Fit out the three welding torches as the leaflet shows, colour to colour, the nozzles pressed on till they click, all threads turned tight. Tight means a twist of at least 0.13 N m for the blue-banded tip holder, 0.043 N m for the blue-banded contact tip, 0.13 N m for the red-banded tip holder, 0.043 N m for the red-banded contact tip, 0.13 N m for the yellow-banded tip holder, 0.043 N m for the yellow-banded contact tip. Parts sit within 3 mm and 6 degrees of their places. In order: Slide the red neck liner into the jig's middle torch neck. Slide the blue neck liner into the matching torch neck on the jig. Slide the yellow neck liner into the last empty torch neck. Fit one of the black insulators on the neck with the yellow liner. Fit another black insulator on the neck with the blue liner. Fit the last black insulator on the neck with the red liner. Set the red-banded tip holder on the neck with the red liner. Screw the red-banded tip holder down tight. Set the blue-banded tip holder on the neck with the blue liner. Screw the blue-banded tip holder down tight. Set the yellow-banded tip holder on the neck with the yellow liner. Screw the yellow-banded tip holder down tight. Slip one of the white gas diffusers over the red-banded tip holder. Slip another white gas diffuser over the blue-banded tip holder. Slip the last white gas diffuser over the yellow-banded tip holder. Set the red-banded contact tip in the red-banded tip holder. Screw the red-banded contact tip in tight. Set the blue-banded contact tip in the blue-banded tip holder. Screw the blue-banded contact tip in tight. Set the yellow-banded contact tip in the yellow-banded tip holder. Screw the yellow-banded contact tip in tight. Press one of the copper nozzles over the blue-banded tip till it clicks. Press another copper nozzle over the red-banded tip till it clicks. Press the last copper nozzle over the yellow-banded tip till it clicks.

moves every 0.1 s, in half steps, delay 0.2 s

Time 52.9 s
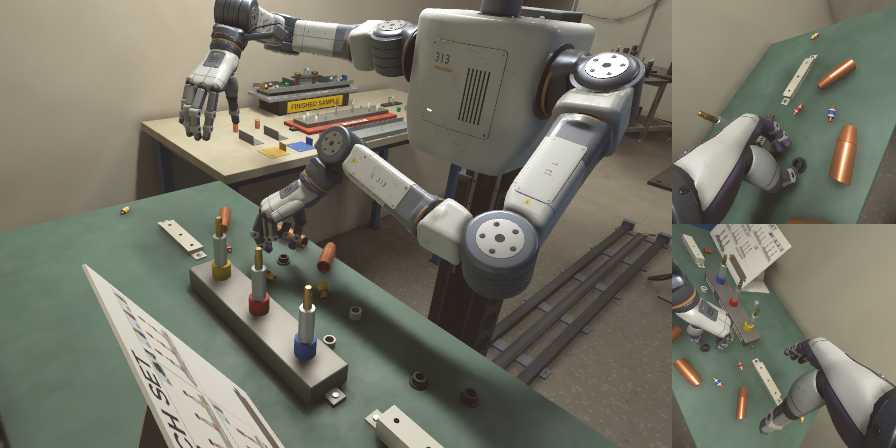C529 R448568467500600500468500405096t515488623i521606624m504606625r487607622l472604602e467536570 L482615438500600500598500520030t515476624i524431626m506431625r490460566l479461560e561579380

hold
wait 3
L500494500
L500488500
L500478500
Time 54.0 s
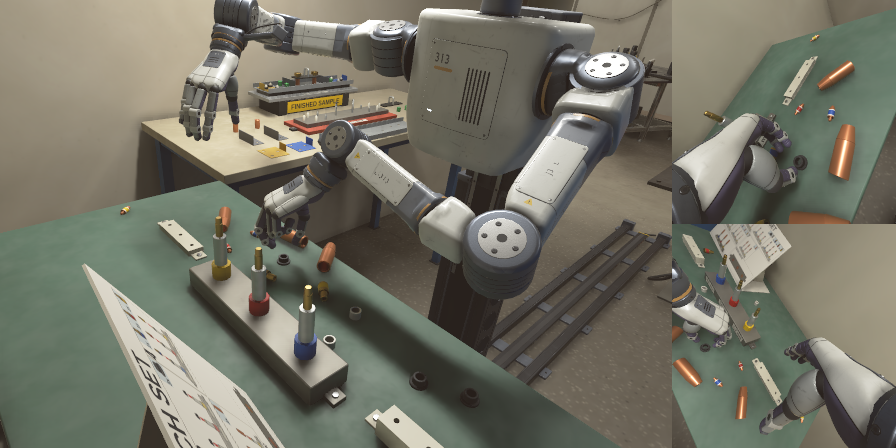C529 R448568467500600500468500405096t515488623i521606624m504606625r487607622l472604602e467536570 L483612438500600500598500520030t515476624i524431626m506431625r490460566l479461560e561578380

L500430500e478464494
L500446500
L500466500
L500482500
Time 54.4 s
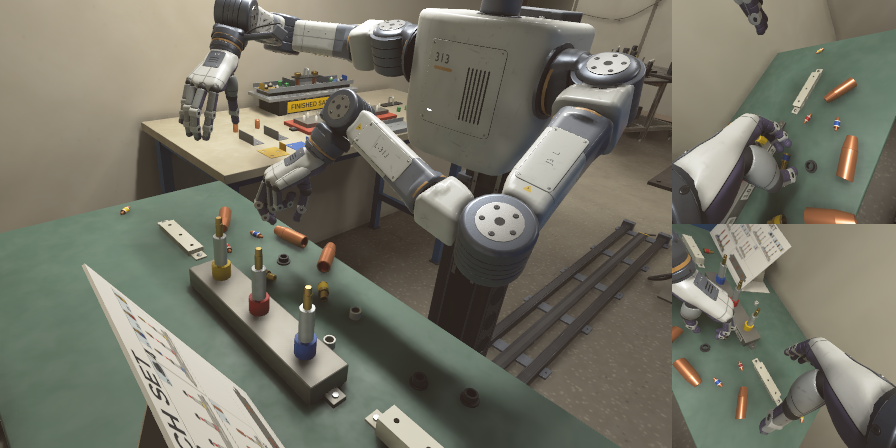C529 R448568467500600500468500405096t515488623i521606624m504606625r487607622l472604602e467536570 L482598438500600500598500520030t515476624i524431626m506431625r490460566l479461560e556572379

hold
hold
hold
hold
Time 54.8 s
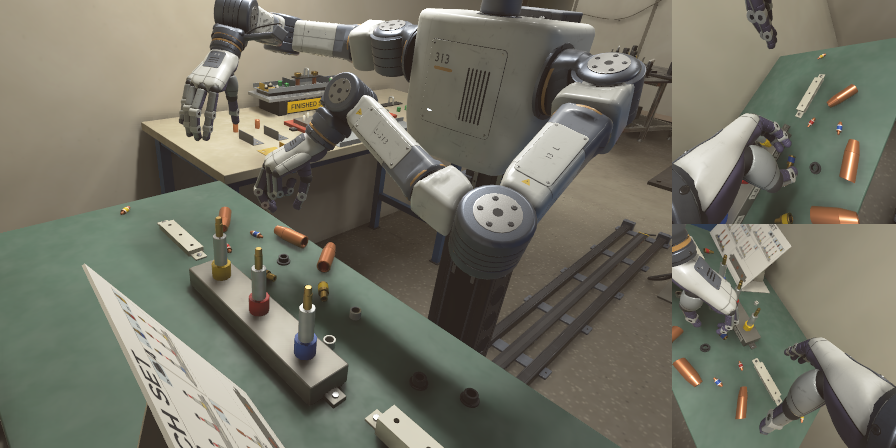C529 R448568467500600500468500405096t515488623i521606624m504606625r487607622l472604602e467536570 L483593438500600500598500520030t515476624i524431626m506431625r490460566l479461560e555569379

L500506500
L500514500
L500526500
L500534500
L500540500
L500542500500498500500
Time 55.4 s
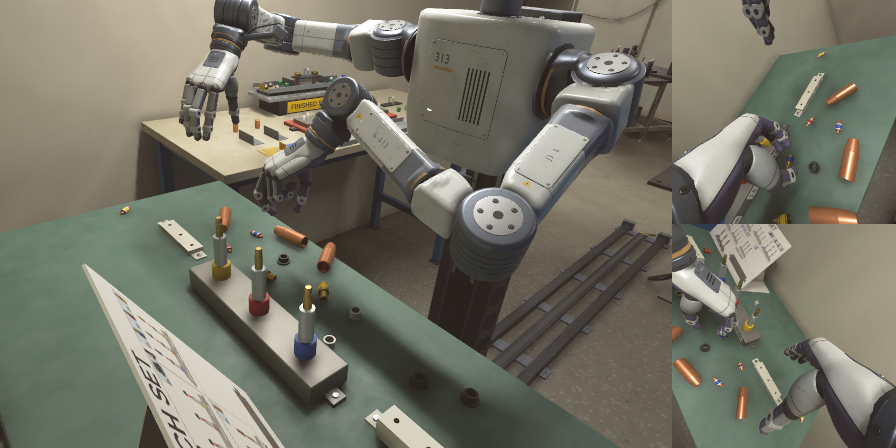C529 R448568467500600500468500405096t515488623i521606624m504606625r487607622l472604602e467536570 L483596438500600500598500520030t515476624i524431626m506431625r490460566l479461560e556571379

L500540500
L500536498
L500536498
L500534500
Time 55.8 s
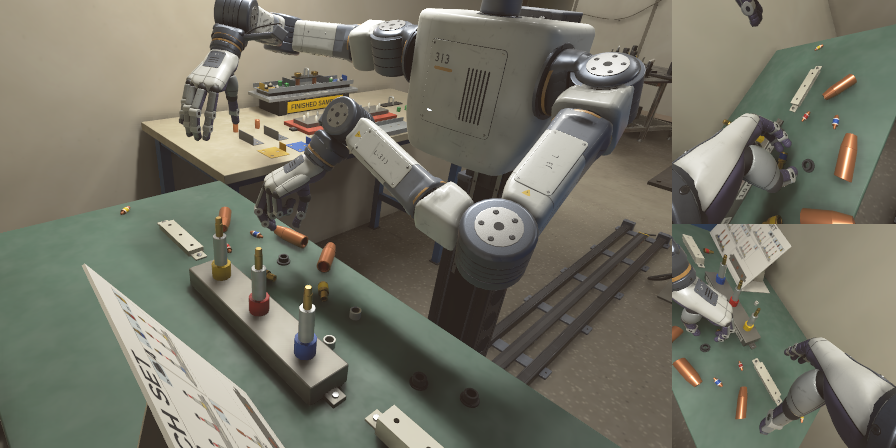C529 R448568467500600500468500405096t515488623i521606624m504606625r487607622l472604602e467536570 L482604438500600500598500520030t515476624i524431626m506431625r490460566l479461560e558575379

L500534500
L500534500e508508500
L500534500
L500534500
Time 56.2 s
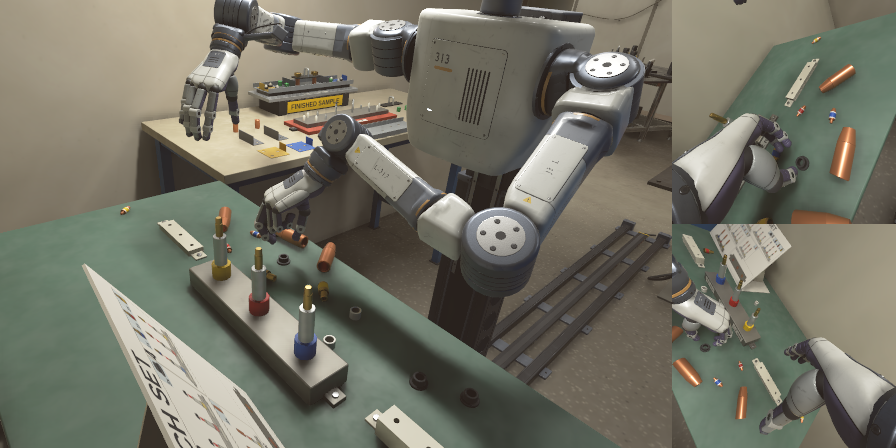C529 R448568467500600500468500405096t515488623i521606624m504606625r487607622l472604602e467536570 L483611438500600500598500520030t515476624i524431626m506431625r490460566l479461560e560578380

L500534500
L500532500
L500524500
L500516500
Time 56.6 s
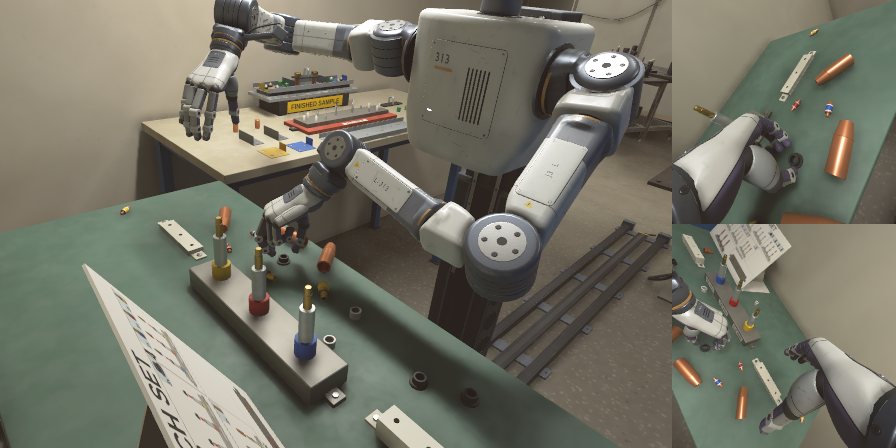C529 R448568467500600500468500405096t515488623i521606624m504606625r487607622l472604602e467536570 L482618438500600500598500520030t515476624i524431626m506431625r490460566l479461560e562580380

hold
hold
hold
Lt500494500i500506500m500504500
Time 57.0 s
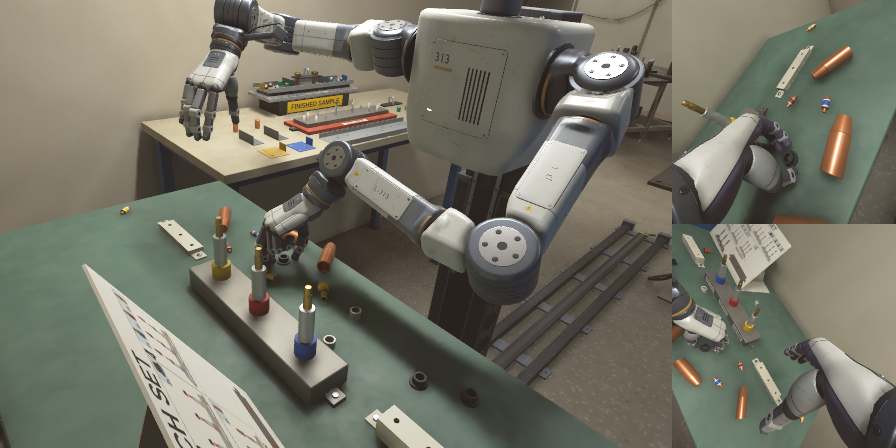C529 R448568467500600500468500405096t515488623i521606624m504606625r487607622l472604602e467536570 L482622438500600500598500520030t515476624i524431626m506431625r490460566l479461560e563582381

L500500500
Li500506500m500504500
Lt500495500i500506500m500504500
Lt500496500i500506500m500504500
Lt500496500i500506500m500504500
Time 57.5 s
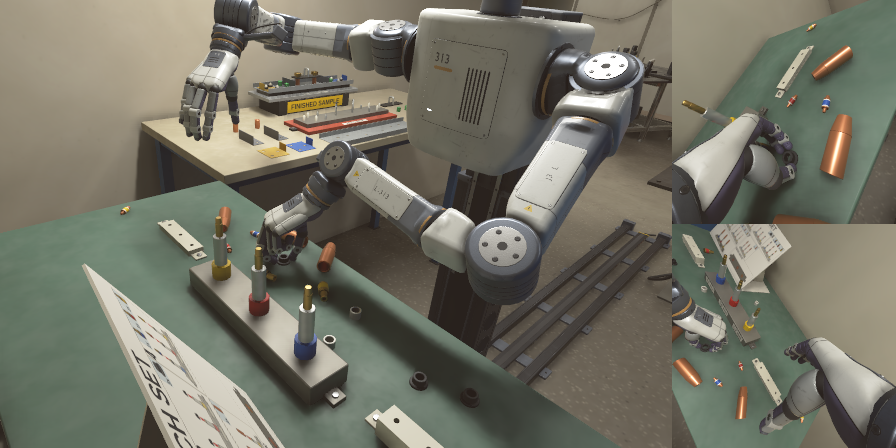C529 R448568467500600500468500405096t515488623i521606624m504606625r487607622l472604602e467536570 L482622438500600500598500520020t515470624i524436626m506435625r490460566l479461560e563582381

Lt500500499i500501499m500504500
Lt500497499i499503499m500501500
Lt501492498i499505498m500501499r500500499l500500499
Lt501487497i499507498m500503498r500500497l500500497
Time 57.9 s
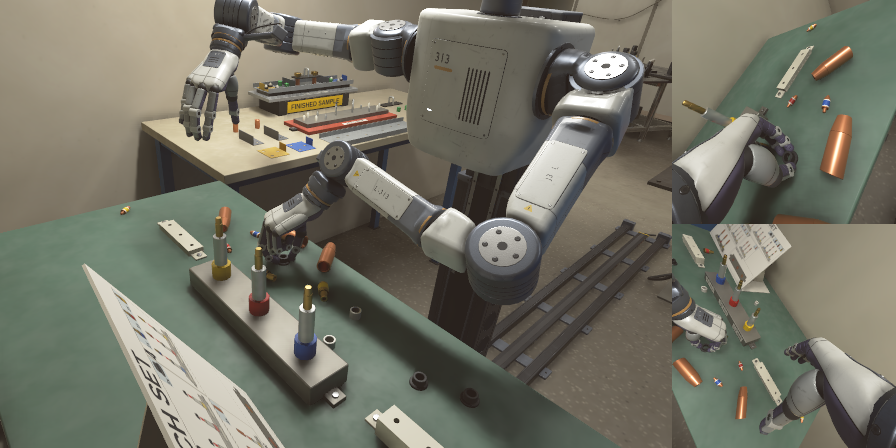C529 R448568467500600500468500405096t515488623i521606624m504606625r487607622l472604602e467536570 L482621438500600500598500520015t515469625i524440626m506438625r490460566l479461560e563582381

Lt501490497i499506498l501500497
Lr500500497
Lr500500497l501499497
hold
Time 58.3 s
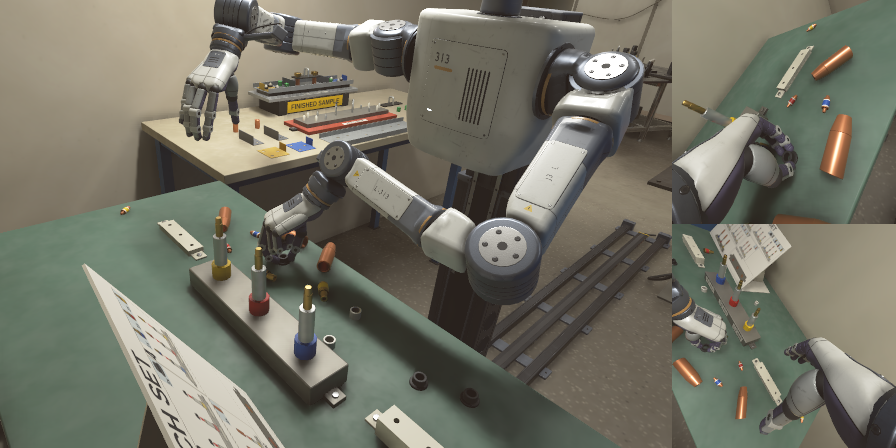C529 R448568467500600500468500405096t515488623i521606624m504606625r487607622l472604602e467536570 L482622438500600500598500520013t514467624i524440626m506438625r490460564l479461557e563582381

Lt502491498r500500497
L500498500i499507498r500500497l500500498
L500490500l500500498
L500472500t502490498r500499497l500500498
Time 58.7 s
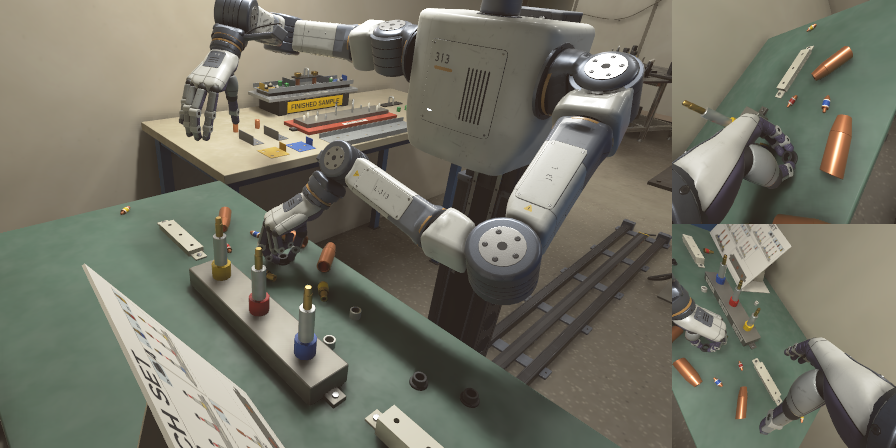C529 R448568467500600500468500405096t515488623i521606624m504606625r487607622l472604602e467536570 L482621438500600500598500520013t514467624i524440626m506438625r490460561l479460555e563582381

L500450500l500499498
L498426498e478466490
L494406494t502490497r499499499e472454487
L484398482t502489497l500499499
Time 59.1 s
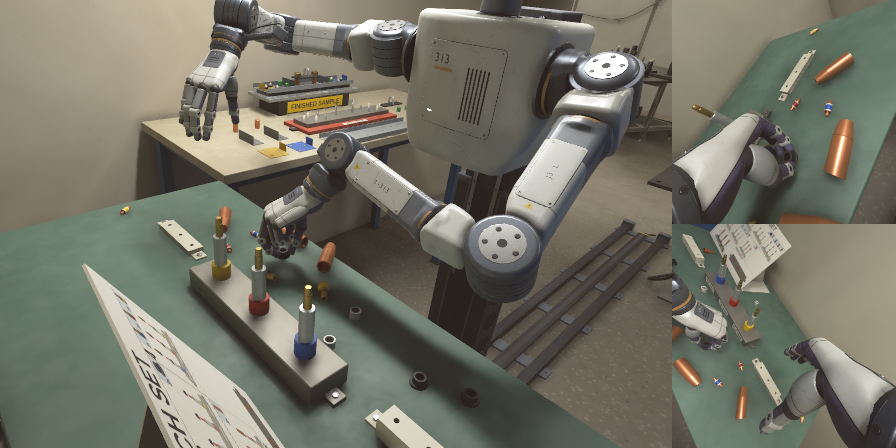C529 R448568467500600500468500405096t515488623i521606624m504606625r487607622l472604602e467536570 L483616438500600500598500520013t515467625i525441626m506439625r490459557l479460552e562580380

L469404467i498508498m500504499r499499499
L453416447
L439428429r500499499
L430440421i498508497
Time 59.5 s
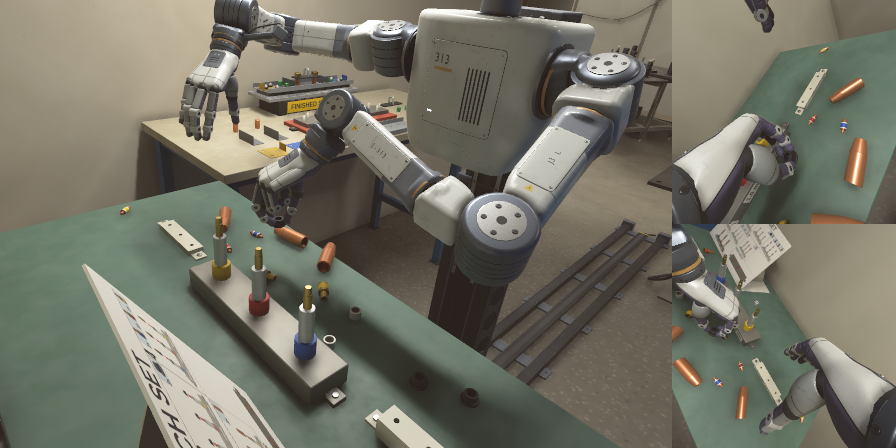C529 R448568467500600500468500405096t515488623i521606624m504606625r487607622l472604602e467536570 L479597434500600500598500520012t515467625i525440626m506439625r490458556l478458551e556571378

L430450421t502488496e486452488
L441464433
L453480447
L471498467
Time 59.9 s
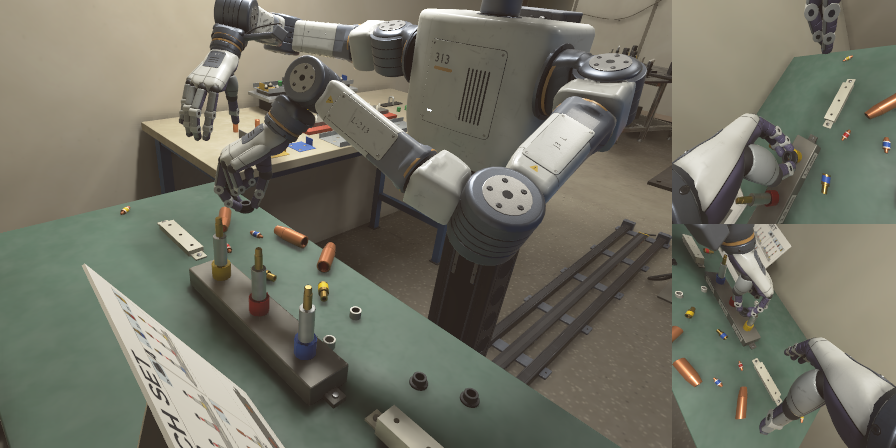C529 R448568467500600500468500405096t515488623i521606624m504606625r487607622l472604602e467536570 L466584419501600500598499520012t515467625i524440626m506439625r490457556l478458551e553561375

L486506482
L496510494
hold
hold
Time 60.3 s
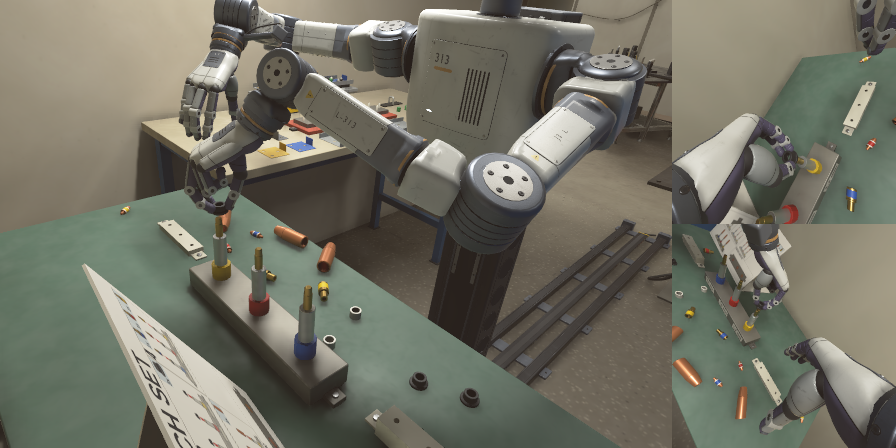C529 R448568467500600500468500405096t515488623i521606624m504606625r487607622l472604602e467536570 L459582411500600500598500520012t515467624i524440626m506439625r490457556l478458551e552558375

hold
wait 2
L500500502498500502500
L500500502496500504500
L500504502494500506500
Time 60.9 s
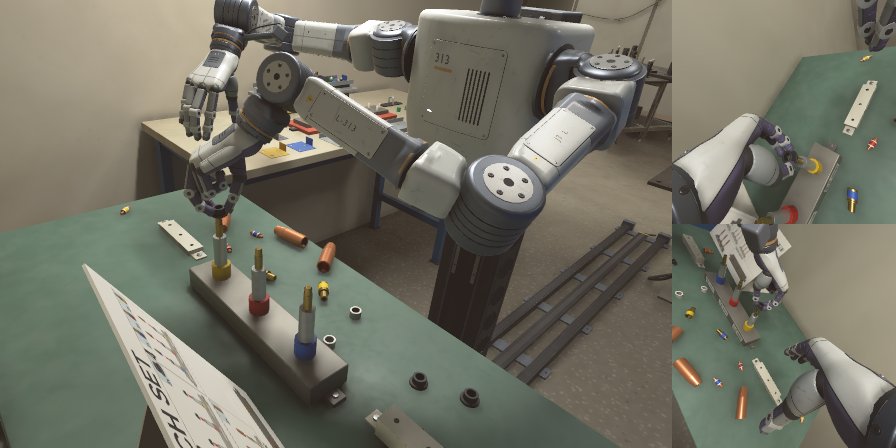C529 R448568467500600500468500405096t515488623i521606624m504606625r487607622l472604602e467536570 L459583411500600500598500520012t515467624i524440626m506439625r490457556l478458551e552558375

L500506502494500506500
L500512502496500504500
L500514500498500502500
L500520498
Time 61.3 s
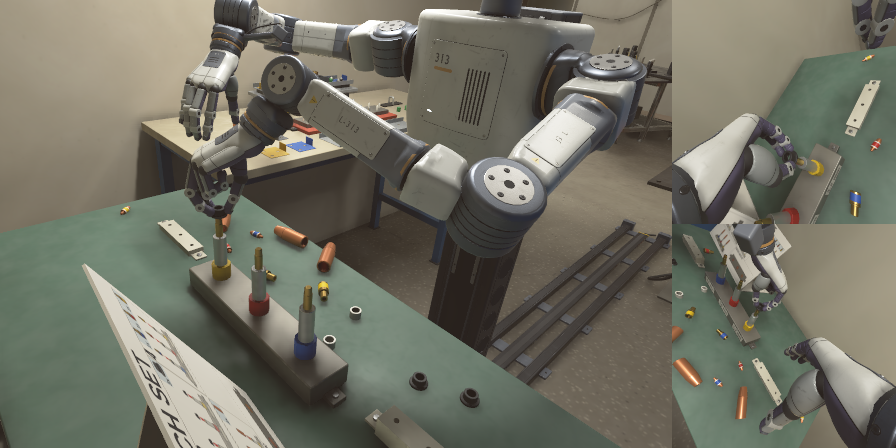C529 R448568467500600500468500405096t515488623i521606624m504606625r487607622l472604602e467536570 L459583412496600497598504520012t515467624i524440626m506439625r490457556l478458551e553559375

L500520500
L500522500
L500522500
L500526500t501489497
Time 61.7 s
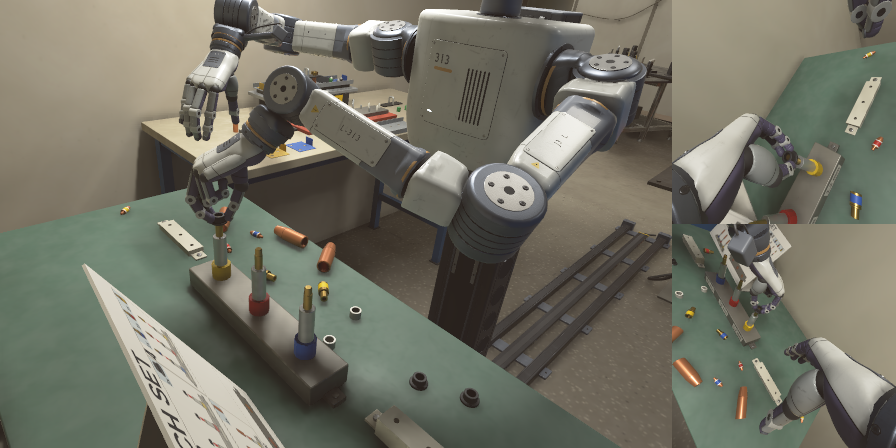C529 R448568467500600500468500405096t515488623i521606624m504606625r487607622l472604602e467536570 L459587412496600496598505520012t515467624i524440626m506439625r490457556l478458551e553561375

L500522500
L500514500
L500508500
L500504500
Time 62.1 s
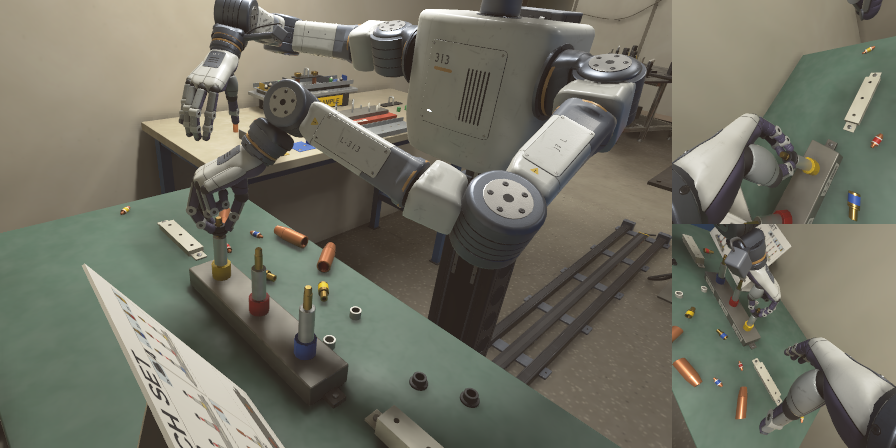C529 R448568467500600500468500405096t515488623i521606624m504606625r487607622l472604602e467536570 L459592412496600496598505520012t515467624i524440626m506439625r490457556l478458551e554564376

hold
hold
hold
hold
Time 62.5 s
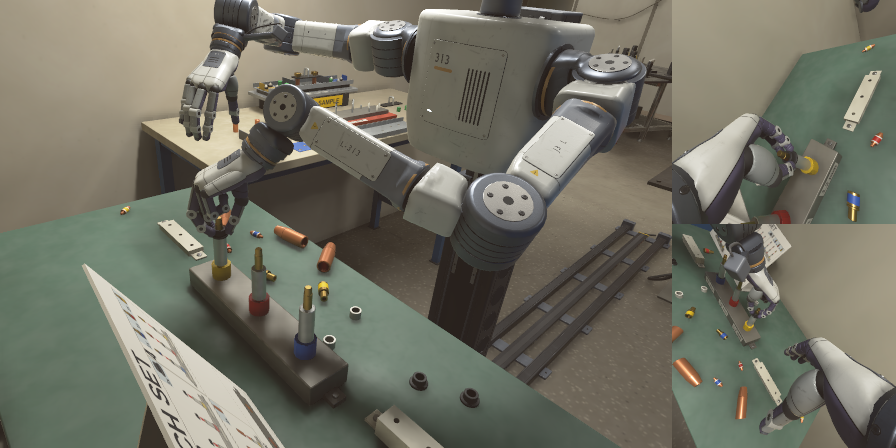C529 R448568467500600500468500405096t515488623i521606624m504606625r487607622l472604602e467536570 L459593412496600496598505520012t515467624i524440626m506439625r490457556l478458551e554564376

Lt501494499i499504499m500502499
Lt500501500i500501500m500501500
Lt500502500i500498500m500498500
Lt500504500i500496500m500495500
Lt500508500i500489499m500490500r500501502l500501501
Lt500507500m500492500r500502506l501502505
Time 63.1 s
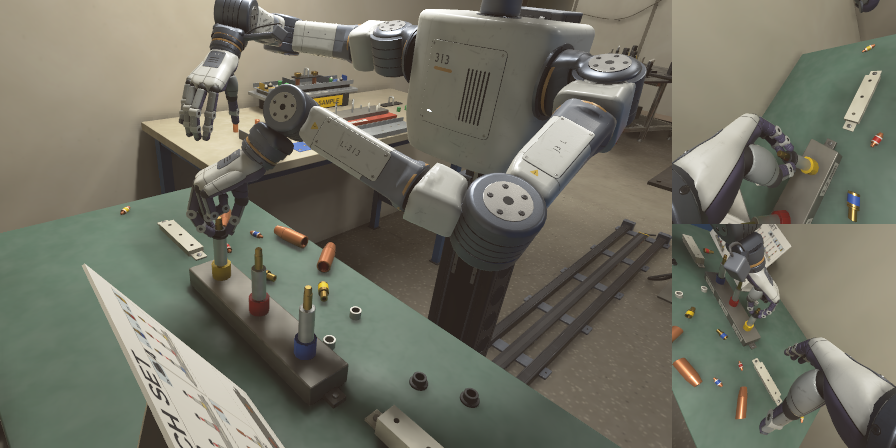C529 R448568467500600500468500405096t515488623i521606624m504606625r487607622l472604602e467536570 L459593412495600496598505520015t514469625i524439626m506439625r490457556l478458551e554564376

Lt500504499i500494499m500496500r500501504l500501504
Lt501501500i500499500r500501503l501502504
Li500501500m500501500r500501505l500501504
Ll501501504
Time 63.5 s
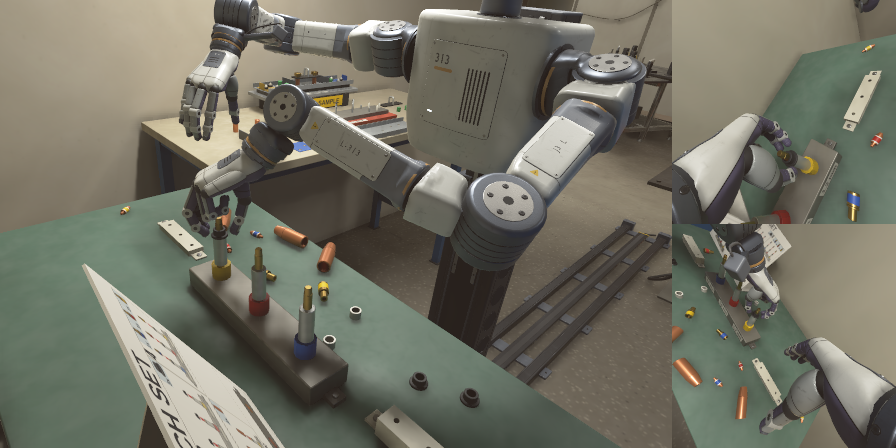C529 R448568467500600500468500405096t515488623i521606624m504606625r487607622l472604602e467536570 L459593412496600496598505520032t514476624i524429625m507430625r490459560l478460554e554564376

Lr500500504
hold
L500498500r500500501l500500501
L500492500
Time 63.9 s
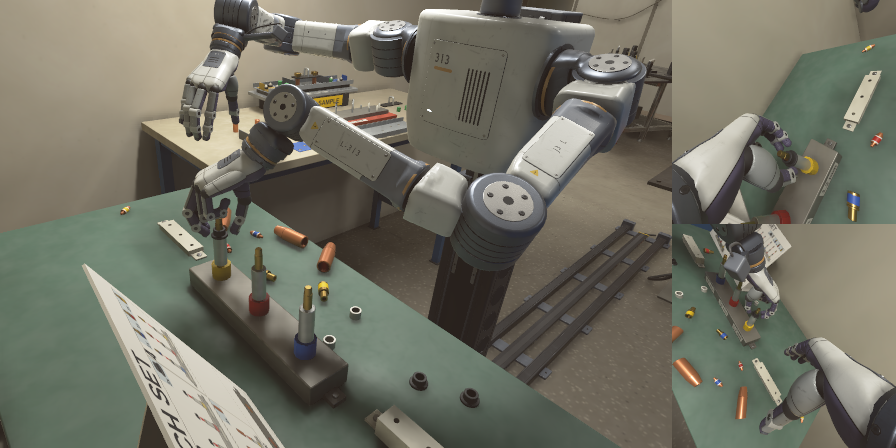C529 R448568467500600500468500405096t515488623i521606624m504606625r487607622l472604602e467536570 L459593412496600496598505520031t515476625i524430625m506431625r490460565l479461559e554564376

L500480500500502500500
L500464500500504500500
L508456496500510500500
L522456488500520500500
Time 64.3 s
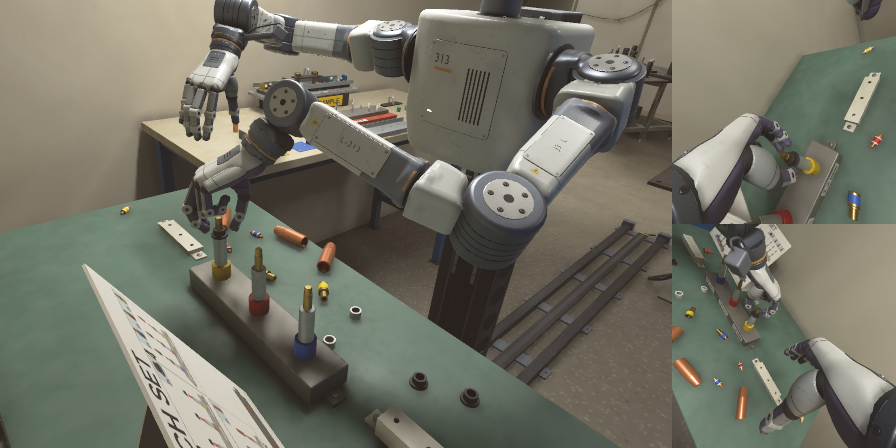C529 R448568467500600500468500405096t515488623i521606624m504606625r487607622l472604602e467536570 L459590412496600496598505519031t515476625i524430625m506431625r490460566l478461559e554563375

L544472475500532498500e543484457
L567488463500544498500e573494443
L587510452502552498500e599508438
L601528444502556498500
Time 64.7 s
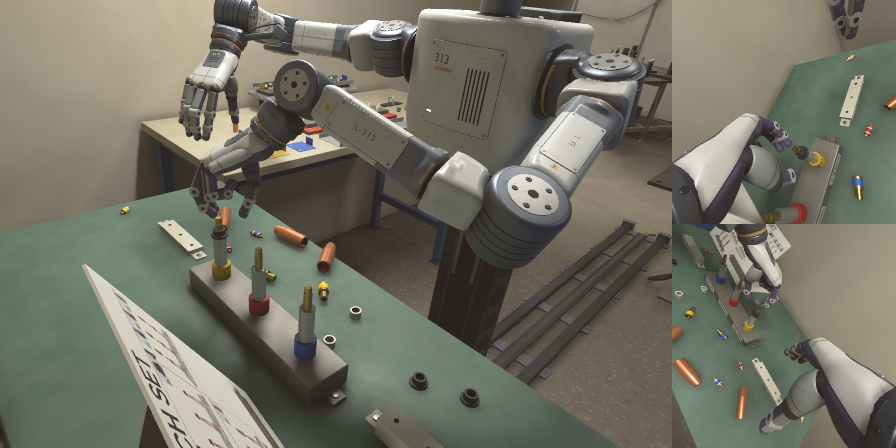C529 R447568468500600500468500405096t515488623i521606624m504606625r487607622l472604602e467536570 L465583408495600496600505503031t515476625i524430625m506431625r490460566l478461559e558560371

L609536440502556498500
L611540440502558498500
L611540440502558498500
L611540440500558496500
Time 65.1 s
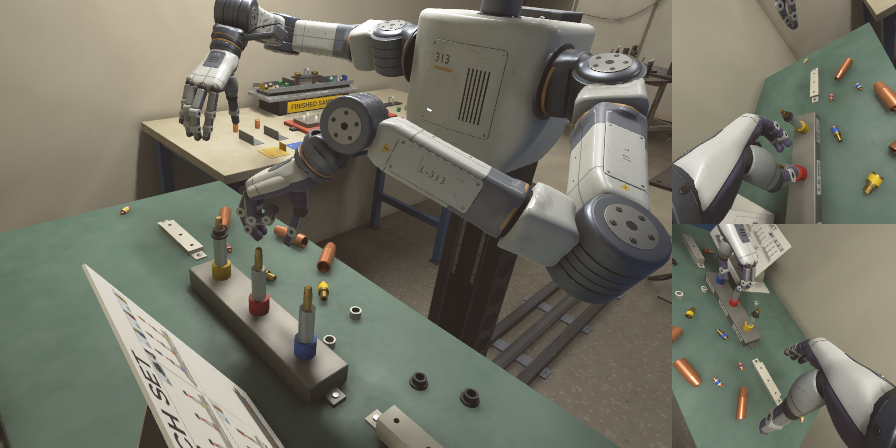C529 R448568467500600500468500405096t515488623i521606624m504606625r487607622l472604602e467536570 L485588397495600498594504465031t515476625i524430625m506431625r490460566l478461559e579562359

L609540440500558496500
L609542440500558496500
L609540440502558498500
L611540438500558496500
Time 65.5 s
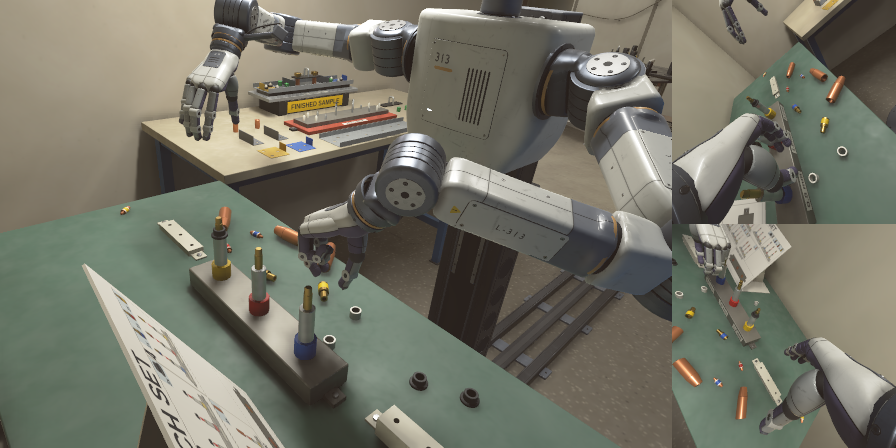C529 R448568467500600500468500405096t515488623i521606624m504606625r487607622l472604602e467536570 L508596385496600500572502431031t515476625i524430625m506431625r490460566l478461559e601563354

L613540438500558496500
L611542440500558496500
L609542442500558496500e546486501
L605542444498556496500
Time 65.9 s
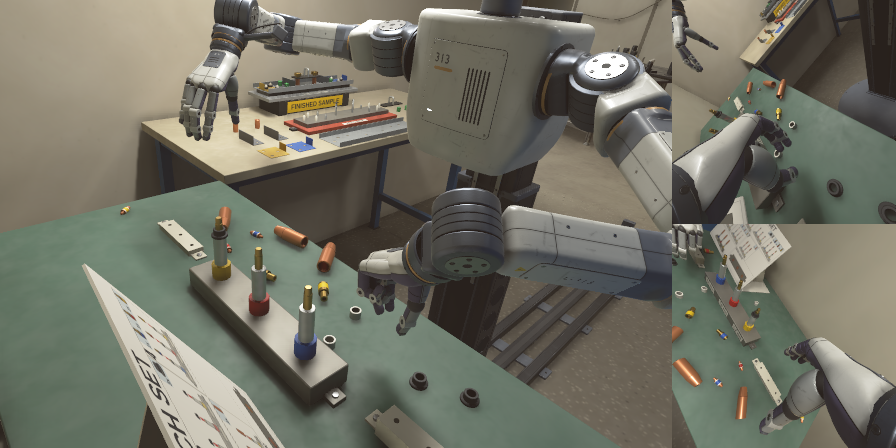C529 R448568467500600500468500405096t515488623i521606624m504606625r487607622l472604602e467536570 L530603373498600501539502408031t515476625i524430625m506431625r490460566l479461559e616563354

L593540448498548498500
L575538458500538498500
L551532473500528496500
L528524485498516496500
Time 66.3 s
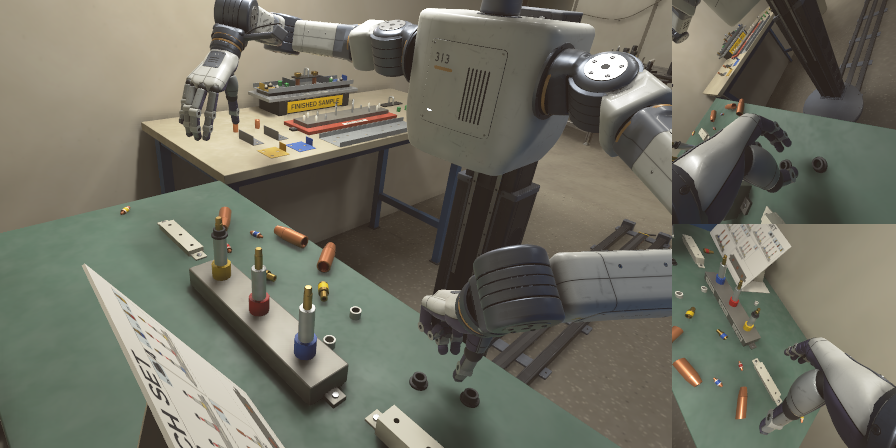C529 R448568467500600500468500405096t515488623i521606624m504606625r487607622l472604602e467536570 L550611362498600501504501400031t515476625i524430625m506431625r490460566l479461559e625560355

L510514496
hold
L500502500500500500500
hold
